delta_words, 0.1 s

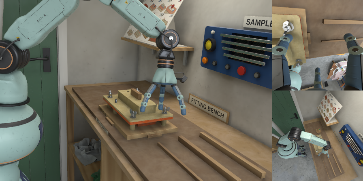R 116 339 915, -1 97 -26, -4 -26 -97, 142, tips 0 -80 147, 71 41 147, -71 41 147. Base. Camera 475, 2 29 96, 100 -6 0

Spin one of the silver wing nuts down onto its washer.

R right 4 away 19 tipaway 0t500498499i500500500m501499500 B500500500
